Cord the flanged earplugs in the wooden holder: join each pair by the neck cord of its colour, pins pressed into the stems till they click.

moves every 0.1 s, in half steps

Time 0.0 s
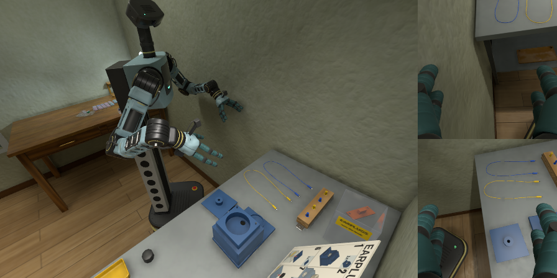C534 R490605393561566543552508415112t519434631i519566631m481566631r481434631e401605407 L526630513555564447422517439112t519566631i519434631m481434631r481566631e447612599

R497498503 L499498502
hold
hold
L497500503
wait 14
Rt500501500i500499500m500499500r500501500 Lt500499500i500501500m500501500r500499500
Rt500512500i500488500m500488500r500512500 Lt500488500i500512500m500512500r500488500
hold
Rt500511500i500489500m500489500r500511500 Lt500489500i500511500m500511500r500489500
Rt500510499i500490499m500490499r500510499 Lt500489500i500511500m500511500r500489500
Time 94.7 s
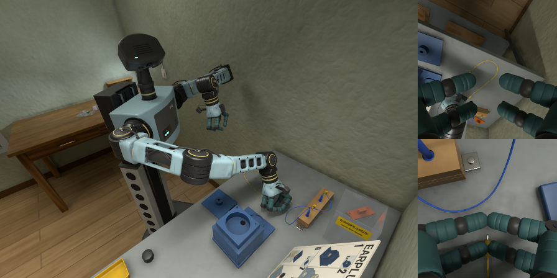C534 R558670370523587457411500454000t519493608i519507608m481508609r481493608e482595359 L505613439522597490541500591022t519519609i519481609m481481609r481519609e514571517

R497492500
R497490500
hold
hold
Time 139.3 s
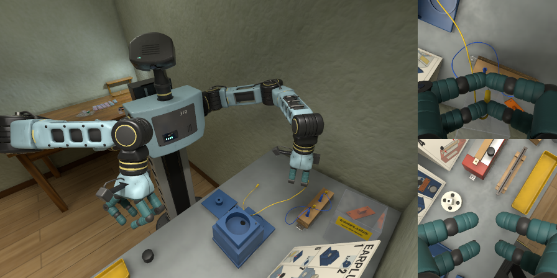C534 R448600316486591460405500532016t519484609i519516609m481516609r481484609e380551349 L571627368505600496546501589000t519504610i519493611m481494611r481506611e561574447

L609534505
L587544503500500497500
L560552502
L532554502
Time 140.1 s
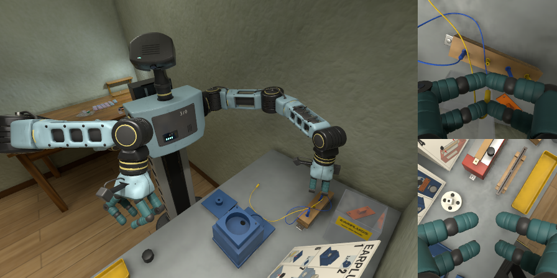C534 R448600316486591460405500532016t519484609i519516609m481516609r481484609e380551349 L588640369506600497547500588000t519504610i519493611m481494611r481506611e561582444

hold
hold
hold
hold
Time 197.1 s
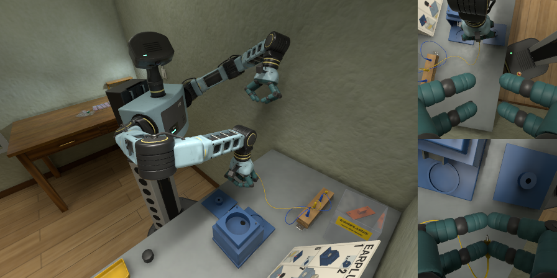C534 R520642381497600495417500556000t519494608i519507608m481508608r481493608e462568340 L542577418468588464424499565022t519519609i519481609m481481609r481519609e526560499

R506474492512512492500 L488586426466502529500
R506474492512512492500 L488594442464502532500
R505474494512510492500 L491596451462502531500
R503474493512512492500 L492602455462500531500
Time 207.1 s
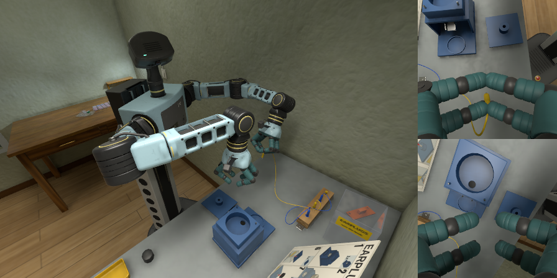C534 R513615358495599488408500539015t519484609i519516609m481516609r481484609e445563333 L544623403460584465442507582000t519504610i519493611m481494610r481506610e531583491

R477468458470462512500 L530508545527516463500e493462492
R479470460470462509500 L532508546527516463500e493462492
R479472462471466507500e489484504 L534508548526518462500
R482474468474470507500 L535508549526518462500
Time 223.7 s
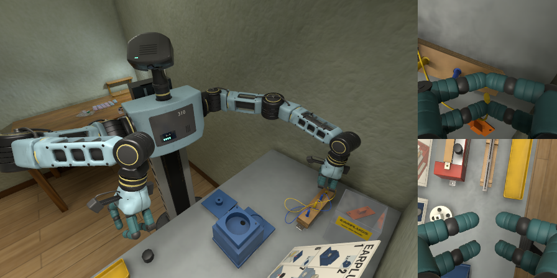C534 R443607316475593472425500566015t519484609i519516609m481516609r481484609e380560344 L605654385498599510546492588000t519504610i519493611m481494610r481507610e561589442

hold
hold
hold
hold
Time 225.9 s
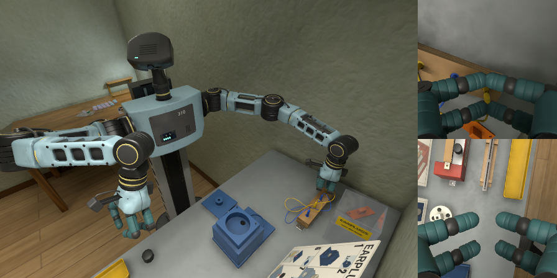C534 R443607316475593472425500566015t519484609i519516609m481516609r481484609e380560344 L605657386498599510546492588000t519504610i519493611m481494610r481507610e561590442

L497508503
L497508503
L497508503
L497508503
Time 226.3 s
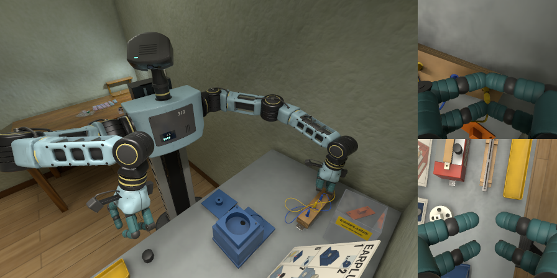C534 R442607316475593472425500566015t519484609i519516609m481516609r481484609e380560344 L604657386499599510546492588000t519504610i519493611m481494610r481507609e561590442

L499510502
L499510502
L497510503
L499512504
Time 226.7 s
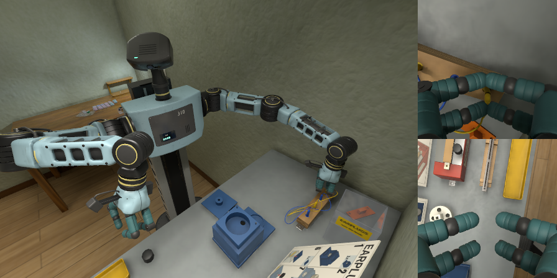C534 R442607316476593472425500566015t519484609i519516609m481516609r481484609e380560344 L604658385499600510546492588000t519504610i519493611m481494610r481507609e561591442

hold
hold
hold
hold
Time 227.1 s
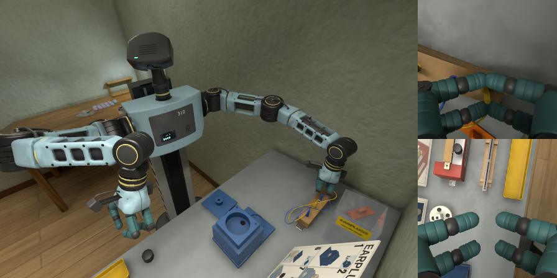C534 R443607316475593472425500566015t519484609i519516609m481516609r481484609e380560344 L605659386499599510546492588000t519504610i519493611m481494609r481507609e561591442

hold
hold
hold
hold
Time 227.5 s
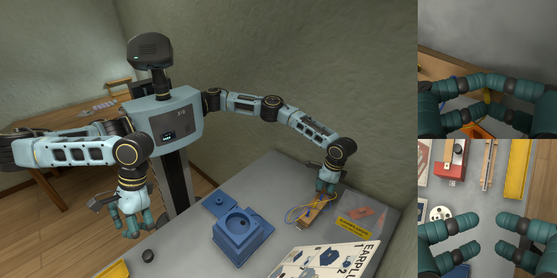C534 R442607316475593472425500566015t519484609i519516609m481516609r481484609e380560344 L605659386499599510546492588000t519504610i519493611m481494609r481507609e561591442

hold
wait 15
L497504503
L497502503t500498497i500504496m500503497r500497498
L497500503t500506498i500496497m500496499r500504499
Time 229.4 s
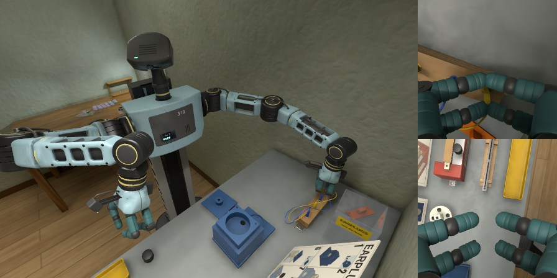C534 R442607316475593472425500566015t519484609i519516609m481516609r481484609e380560344 L604659386499599510546492588000t519504610i519493611m481494609r481507609e561591442

L497496503t500512499i500489498m500489500r500511500
L497484503t500511499i500488499m500487500r500512500
L497470503t500510500r500510501
L493454505e503474505
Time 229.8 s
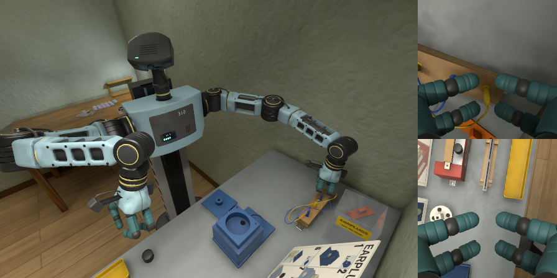C534 R443607316475593472425500566015t519484609i519516609m481516609r481484609e380560344 L605657386498599510546492588017t519516609i519483609m481483609r481517609e561590442

Re504496498 L487440507m500498500e507466516
L472426516500500497500e516456541
L460418521498500493500e519452562
L469408519498500486500
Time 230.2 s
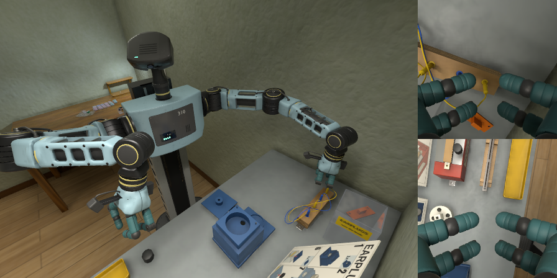C534 R443607316475593472425500566015t519484609i519516609m481516609r481484609e380559344 L601647387500600510546491588022t519519609i519481609m481481609r481519609e564584449

L488404508498500480500
L510412498496498479500
L523426488498500480500
L527444486498500486500
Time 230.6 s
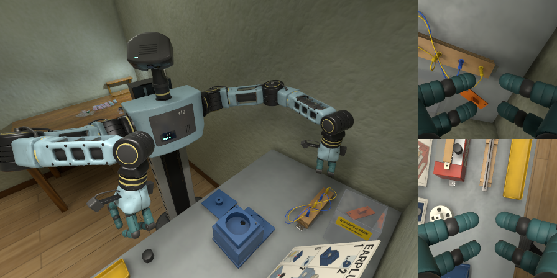C534 R443607317475593472425500566015t519484609i519516609m481516609r481484609e380559344 L602632387511599508545488589022t519519609i519481609m481481609r481519609e564577453

L524458489500500490500
L513472493
L507484498
hold
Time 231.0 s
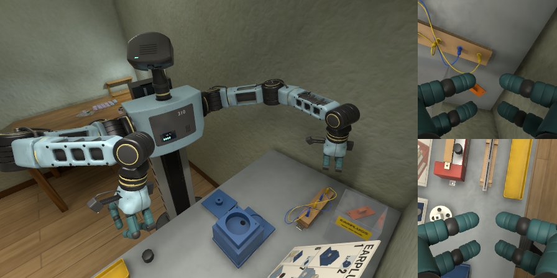C534 R443607316475593472425500566015t519484609i519516609m481516609r481484609e380559344 L605627386515599508544486589022t519519609i519481609m481481609r481519609e563576451

hold
L499500502498500499500
hold
hold
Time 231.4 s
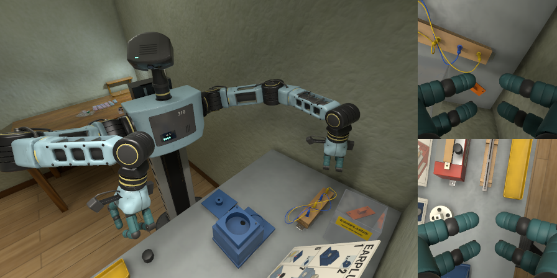C534 R443607316475593472425500566015t519484609i519516609m481516609r481484609e380559344 L605627386515598508544486589022t519519609i519481609m481481609r481519609e563576451

hold
hold
hold
hold
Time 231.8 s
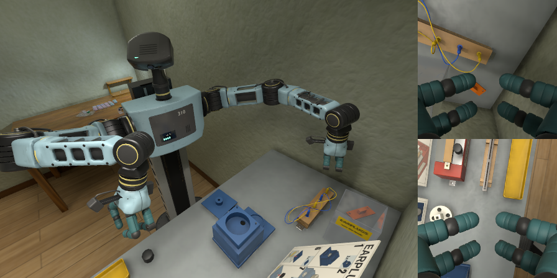C534 R443607316475593472425500566015t519484609i519516609m481516609r481484609e380559344 L605627386516598507544486589022t519519609i519481609m481481609r481519609e563576451

hold
hold
hold
hold
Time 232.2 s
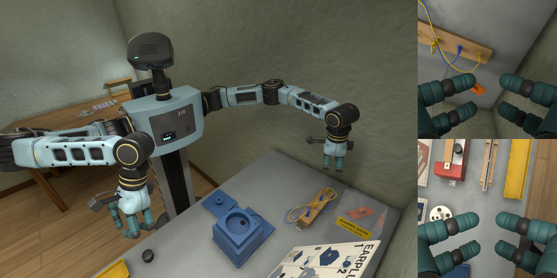C534 R443607316475593472425500566015t519484609i519516609m481516609r481484609e380559344 L605627386516598508544486589022t519519609i519481609m481481609r481519609e563576451

done
